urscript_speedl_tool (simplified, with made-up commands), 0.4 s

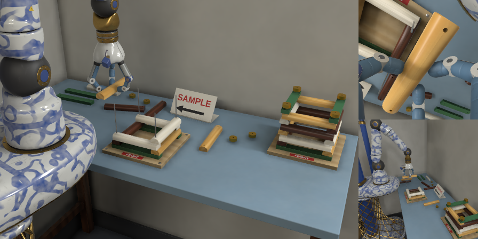R -199 484 1129, 0 100 -1, -90 0 43, 33, tips 0 -28 133, 18 12 132, -21 13 132. Base. Camera 1463, 0 46 89, 100 0 0

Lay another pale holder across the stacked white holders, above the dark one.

speedl(in_tool([-0.058, -0.050, 0.029, 0.00, 0.01, 0.04]), a=5)
rq_move(223)
set_thumb([0.000, 0.000, 0.000])
set_index([0.000, 0.000, 0.000])
set_middle([0.000, 0.000, 0.000])
set_base([0.000, 0.000, 0.000])
